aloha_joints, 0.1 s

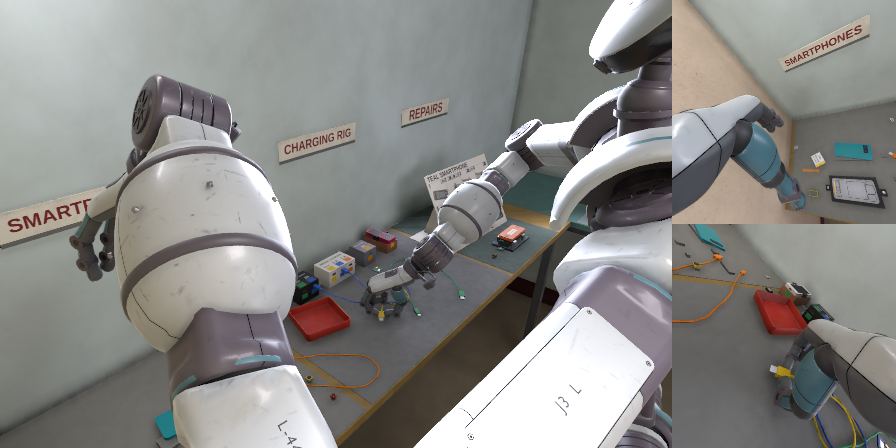R joints 69 64 -107 119 4 -43 83, 509 -243 8, 7 2 -100, 96 26 7, 4, tips 24 39 132, 27 71 135, 9 56 79. L joints 68 70 -36 117 63 -91 45, 622 414 487, -1 0 -100, -99 -17 1, 119, tips 22 14 152, 30 -130 154, 6 -130 154. Torso joints 557. Base. Camera 137 771 825, 41 -80 -44, -89 -46 0
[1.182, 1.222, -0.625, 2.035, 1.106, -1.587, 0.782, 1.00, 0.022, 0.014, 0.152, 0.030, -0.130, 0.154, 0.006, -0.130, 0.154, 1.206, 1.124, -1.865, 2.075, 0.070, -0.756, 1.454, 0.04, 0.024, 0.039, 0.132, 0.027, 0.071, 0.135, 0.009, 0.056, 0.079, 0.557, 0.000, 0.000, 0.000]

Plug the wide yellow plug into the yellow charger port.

[1.181, 1.221, -0.627, 2.033, 1.104, -1.585, 0.781, 1.00, 0.022, 0.014, 0.152, 0.030, -0.130, 0.154, 0.006, -0.130, 0.154, 1.241, 1.145, -1.871, 2.111, 0.112, -0.768, 1.425, 0.00, 0.025, 0.043, 0.131, 0.028, 0.067, 0.133, 0.009, 0.055, 0.080, 0.558, 0.000, 0.000, 0.000]
